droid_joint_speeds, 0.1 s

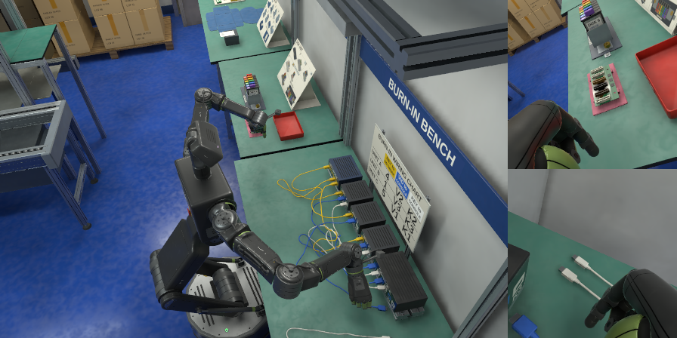R joints 102 74 -119 92 -123 88 -44, 436 -576 78, 19 -6 -98, -32 -95 0, 5, tips 16 32 123, 16 61 125, 6 44 74, -10 40 66, -21 39 59. L joints 125 64 -129 118 -111 101 -38, 427 404 171, 17 1 -99, 1 -100 0, 9, tips 15 -30 124, 15 -64 125, 6 -43 74, -10 -41 66, -21 -39 60. Torso joints 386. Base. Camera -103 -1103 1498, 21 68 -70, 93 -37 -8

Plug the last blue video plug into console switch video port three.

[-0.22, -0.36, 0.13, -0.34, 0.81, 0.62, 0.63, 1.00, 0.008, 0.106, -0.040, 0.018, -0.114, -0.047, 0.001, -0.001, -0.019, -0.001, 0.000, -0.023, 0.003, 0.000, -0.019, 0.00, 0.00, 0.00, 0.01, 0.00, 0.01, 0.00, 0.91, 0.000, 0.000, 0.000, 0.000, 0.000, 0.000, 0.000, 0.000, 0.000, 0.000, 0.000, 0.000, 0.000, 0.000, 0.000, 0.000, 0.000, 0.000, 0.00]
